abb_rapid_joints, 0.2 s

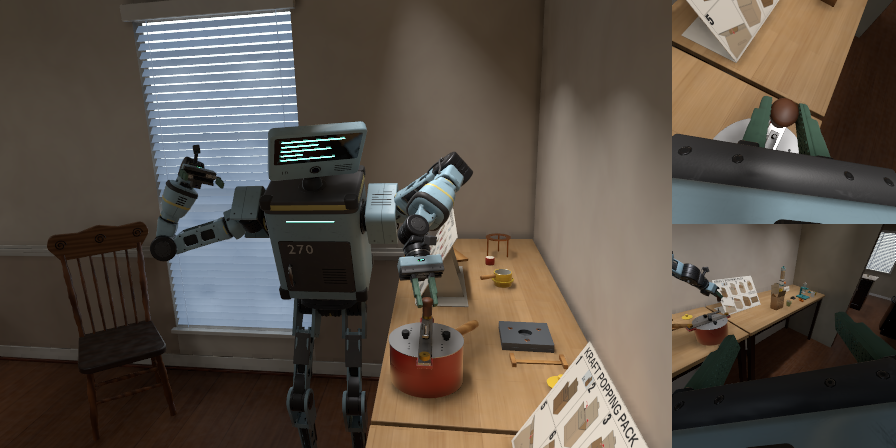R joints 60 63 50 140 -70 87 9, 254 -320 525, 81 58 -7, 57 -74 35, 110. L joints -15 135 22 103 -106 40 75, 611 413 274, 70 19 -69, 27 -96 0, 28. Torso joints 466. Base. Camera 1878 451 838, -94 -20 -27, -19 98 -5
T_ROB_R: MoveAbsJ [59.8,63.0,49.7,140.2,-69.8,87.4,9.1], vmax, fine, tool0;
T_ROB_R: g_MoveTo 110.0;
T_ROB_L: MoveAbsJ [-15.3,134.6,22.3,102.5,-106.3,39.6,75.3], vmax, fine, tool0;
T_ROB_L: g_MoveTo 28.2;
Set_torso [466.2];
Set_base [0.0,0.0,0.0];

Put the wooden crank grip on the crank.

T_ROB_R: MoveAbsJ [59.9,63.1,49.8,140.2,-69.7,87.4,9.1], vmax, fine, tool0;
T_ROB_L: MoveAbsJ [-17.9,134.4,22.3,103.4,-111.1,38.9,79.8], vmax, fine, tool0;
T_ROB_L: g_MoveTo 0.5;
Set_base [-0.1,0.1,0.0];
